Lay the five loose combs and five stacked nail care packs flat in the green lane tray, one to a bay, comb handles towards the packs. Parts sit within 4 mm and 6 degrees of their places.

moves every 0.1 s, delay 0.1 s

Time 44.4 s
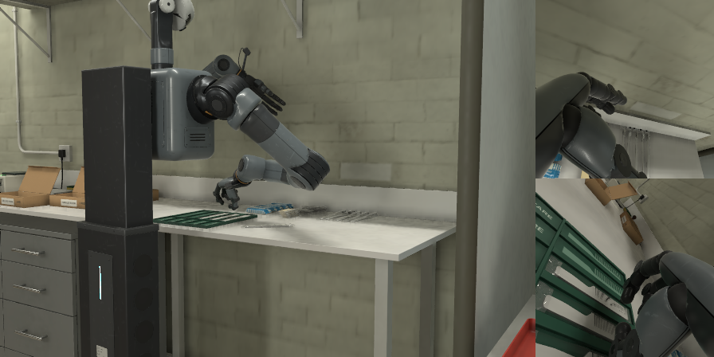C504 R466562760496589545439462569011t517527608i526565609m506544574r487540566e527524647 L507470786572550451464466413096t517513622i529394623m506393625r482393621e392491790

R548498462510519504500e478497427
R550499461501521504500
R550501461494521504500e456505442
R549503463487520504500e455507456
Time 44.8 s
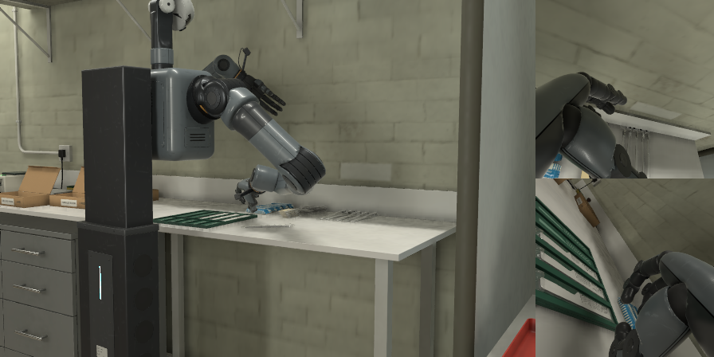C504 R486560745505581558460448576011t517527608i526565609m506544575r487540566e519523617 L507470786572550451464466413096t517513622i529394623m506393625r482393621e392491790

R547504465483518505500e457510471
R542504469483515507500e467509483
R536505473485512508500e477508492
R528505479489509507500
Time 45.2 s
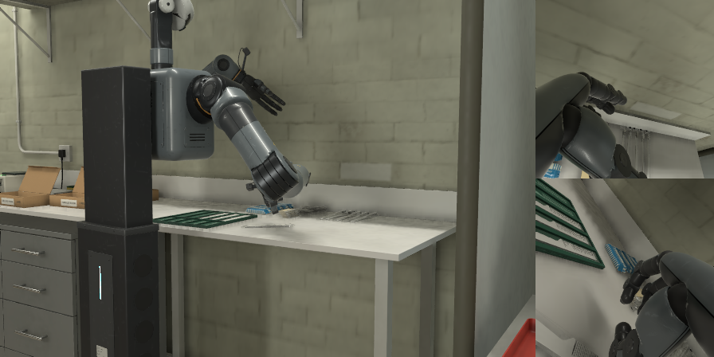C504 R505561730510592538485464592011t517527608i526565609m506544575r487540566e503525603 L507470786572550451464466413096t517513622i529394623m506393625r482393621e392491790

R521505485492506505500
R512504492495503503500
hold
hold
